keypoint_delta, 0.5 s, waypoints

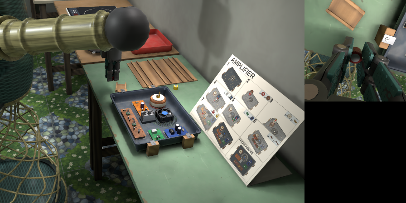R -117 722 1267, -1 100 1, 37 1 -93, 18. Base. Camera 822, 4 55 83, 100 -8 0

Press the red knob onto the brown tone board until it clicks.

R564504373507501482494500515 B500500500
